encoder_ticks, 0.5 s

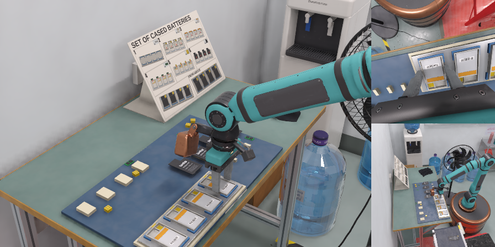R joints -1 -9 130 0 59 2, 502 7 48, 0 0 -100, 1 100 0, 53. Camera 34 904 863, 47 -71 -53, -84 -55 0
2033,1943,3530,2047,2719,2069,53

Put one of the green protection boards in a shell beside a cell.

2045,1939,3521,2047,2732,2026,27
